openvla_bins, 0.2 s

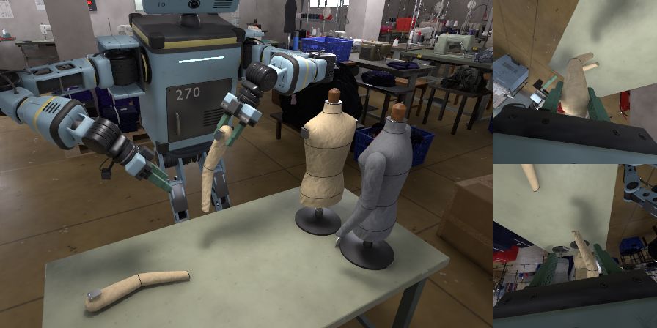R -233 51 893, 64 58 51, -37 -35 86, 68. L -68 -78 923, -53 83 16, 72 54 -44, 43. Base. Camera 733, 0 -88 -47

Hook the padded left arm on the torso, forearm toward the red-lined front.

109 169 118 110 105 151 158 150 123 127 174 72 95 77 128 128 128
